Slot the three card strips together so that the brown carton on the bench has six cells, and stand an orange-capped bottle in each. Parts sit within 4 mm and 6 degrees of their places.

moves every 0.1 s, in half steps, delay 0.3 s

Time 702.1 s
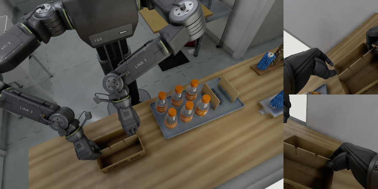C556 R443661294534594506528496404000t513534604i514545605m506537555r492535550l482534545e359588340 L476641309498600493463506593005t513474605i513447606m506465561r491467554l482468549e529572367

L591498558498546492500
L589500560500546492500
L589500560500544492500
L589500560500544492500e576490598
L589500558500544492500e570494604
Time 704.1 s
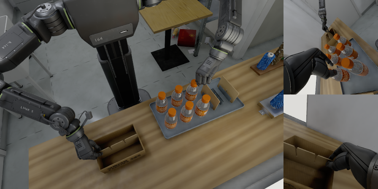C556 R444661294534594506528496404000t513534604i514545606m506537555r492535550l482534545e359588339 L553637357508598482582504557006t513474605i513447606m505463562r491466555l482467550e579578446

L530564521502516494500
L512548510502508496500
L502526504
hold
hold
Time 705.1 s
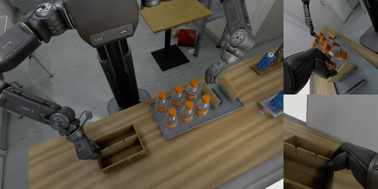C556 R444661294534594506528496404000t513534604i514545605m506537555r492535549l482534545e359588339 L566649365508598481593500536006t513474605i513447606m505463562r491466555l482467550e578582449

L494498500
hold
hold
hold
L498510502
L498524502
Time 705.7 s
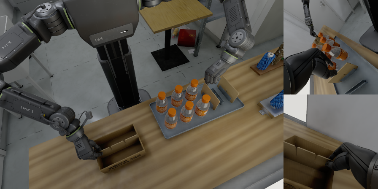C556 R444661294534594506528496404000t513534604i514545605m506537555r492536549l482534545e359588339 L565648364508598481593500536006t513474605i513447606m505463562r491466555l482467550e579581448

L498548502
L498562502t500496500i501504500
L498560502500502500500t500493500i501506500
L498546502i501506500
L498526502t500494500i501507500
Lt500496499
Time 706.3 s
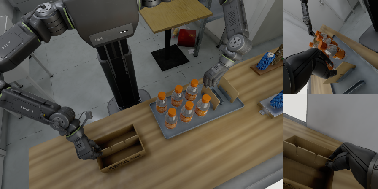C556 R444661294534594506528496404000t513534604i514545605m506537555r492536549l482534545e359588339 L565654364508598481593500536006t513474605i513447606m505463562r491466555l482467550e579583446

Lt500493498i501507498m500500499r500500499l501500499
Lt501492497i501508497m501500497r500500497l501500498
Lt501491497i501509497
Li501508497m500500497l500500498
Lm500500497r500500498l500500498
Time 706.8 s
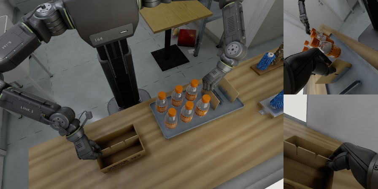C556 R444661294534594506528496404000t514534604i514545605m506537555r492536549l482534545e359588339 L565661364507598481594500535000t513467605i514455606m505463562r491466555l482467550e579584444

L500496502r500500498
L500484502
L498468502m500500498r500499498l500499498
L498436502
L498408502
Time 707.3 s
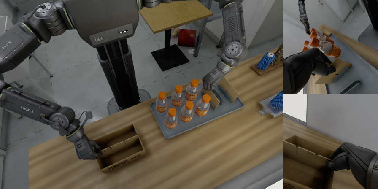C556 R444661294534594506528496404000t514534604i514545605m506537555r492536549l482534545e359588339 L565661364507598481594500535000t513466605i514455606m505463557r492466551l482467547e579584444

L496382500
L490370498
Rt500506498i501492497 L476368489
L458374479500498502500
L433392465
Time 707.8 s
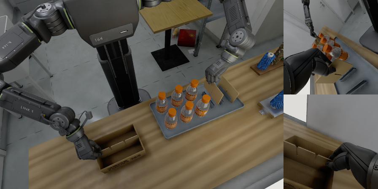C556 R444661294534594506528496404000t514534604i514545605m506537555r492536549l482534545e359588339 L565647364508598481594500535000t513466605i514455606m505463555r492465550l482466545e578582449

L411414454500498502500e503466454
L393444444498498502500e503462436
L383468441498496504500
L379486439
L377494439498496504500
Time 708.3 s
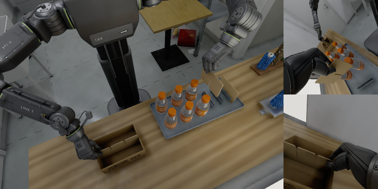C556 R444661294534594506528496404000t513533604i514545605m506537555r492536549l482534545e359588339 L553621358507598481593500537000t513466605i514455606m505463555r492465550l482466545e579578447

L375498437e484466394
L375500437498496504500e476464391
L375500437e468460389
L375502437498496504500
L377502437
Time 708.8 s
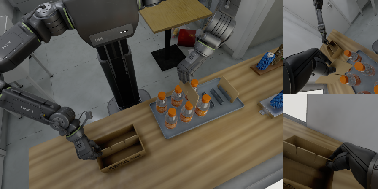C556 R444661294534594506528496404000t513533604i514545605m506537555r492536549l482534545e359588339 L528618344506598480592502539000t513466605i514455606m505463555r492465550l482466545e578570429

L377500437496496504500e439470387
L377500437e430470390
L375500437496496504500e420472394
L375502437e412478398
L377506437498496504500e406486404
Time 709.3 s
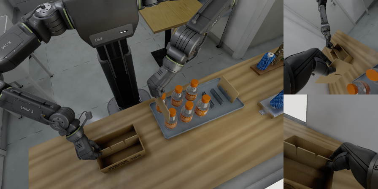C556 R444661294534594506528496404000t513533604i514545605m506537555r492536549l482534545e359588340 L504618331505598480591503541000t513466605i514455606m505463555r492465550l482466545e569562405

L383520439498496504500e402500408
L391542444e404516416
L415570456e418528432
L441588471496498502500e437542445
L470582485e461540465
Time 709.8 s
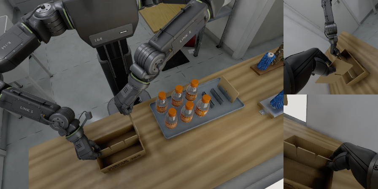C556 R444661294534594506528496404000t513533604i514545605m506537555r492536549l482534545e359588340 L475620316504598480590505544000t513466605i514455606m505463555r492465550l482466545e550557383

L488562496e482540478
L498534500e496530490
hold
hold
hold
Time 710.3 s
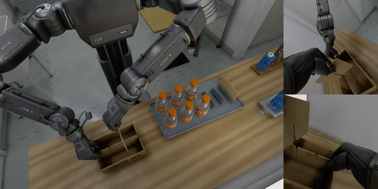C556 R444661294534594506528496404000t513533604i514545605m506537555r492536549l482534545e359588340 L465635310503598479589506545000t513466605i514455606m505463555r492465550l482466545e538563373

hold
hold
hold
L504500506
hold
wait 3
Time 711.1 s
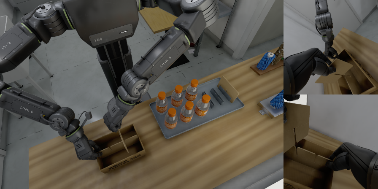C556 R444661294534594506528496404000t513533604i514545605m506537555r492536549l482534545e359588340 L465637310503598479589507545000t513466605i514455606m505463555r492465550l482466545e538565372

L500500504
L500504504500502498500
L500508502500504498500
L502510502498506498500
L502512502498506498500
L502512502
L500512504
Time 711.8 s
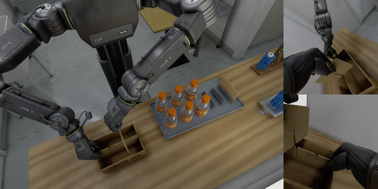C556 R444661294534594506528496404000t513533604i514545605m506537555r492536549l482534545e359588340 L465637310504598479590506544000t513466605i514455606m505463555r492465550l482466545e538566372

L500512504
L500512504
L502512502
L502512502
L502512504
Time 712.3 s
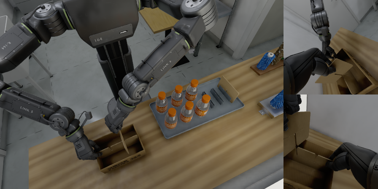C556 R444661294534594506528496404000t513533604i514545605m506537555r492536549l482534545e359588340 L465640310504597478591506541000t513466605i514455606m505463555r492465550l482466545e538568372

L500512504e502518498
L500512504e504526498
L500512504e504528498
L502512504
L502512504
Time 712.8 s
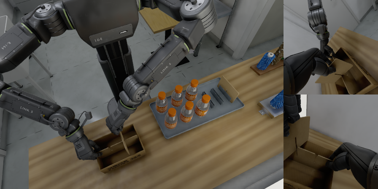C556 R444661294534594506528496404000t513533604i514545605m506537555r492536549l482534545e359588340 L465643310504597478591506541000t513466605i514455606m505463555r492465550l482466545e537570371

L500510504
L500512504
L500512504
L500512504
L502510504
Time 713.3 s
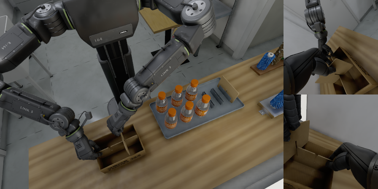C556 R444661294534594506528496404000t513533604i514545605m506537555r492536549l482534545e359588340 L466646310504597478591505541000t513466605i514455606m505463555r492465550l482466545e538574371

L502508504
hold
hold
hold
hold
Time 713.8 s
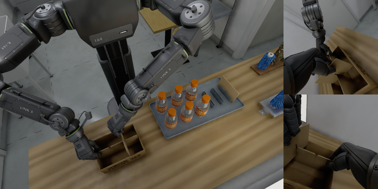C556 R444661294534594506528496404000t513533604i514545605m506537555r492536549l482534545e359588340 L465649310504597478591506541000t513466605i514455606m505463555r492465550l482466545e538576371

L500502502
L500506502500502500500
L500510502
L502510502
L502512504
L502512504
L500512504
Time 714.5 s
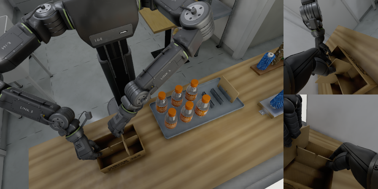C556 R444661294534594506528496404000t513533604i514545605m506537555r492536549l482534545e359588340 L465650310504597478591505541000t513466605i514455606m505463555r492465550l482466545e538577371

L500512504
L500512504
L500512504
L500510504
L502510504
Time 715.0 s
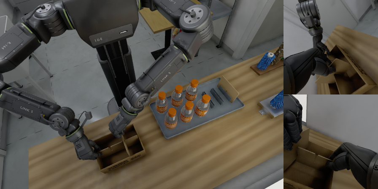C556 R444661294534594506528496404000t513533604i514545605m506537555r492536549l482534545e359588340 L465652310504597478591505541000t513466605i514455606m505463555r492465550l482466545e537579370

L502512504e502522500
Re504504498 L502512504e504528502
L500512504e500526500
L500510504e502518502
L500512504
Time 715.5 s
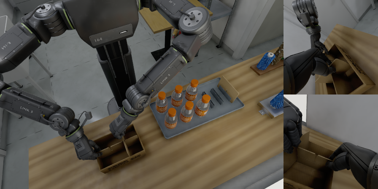C556 R444661294534594506528496404000t513533604i514545605m506537555r492536549l482534545e359588340 L466655310504597478591505541000t513466605i514455606m505463555r492465550l482466545e537581370

L500512504
L502512502
L502512504
L502512504
L500510504
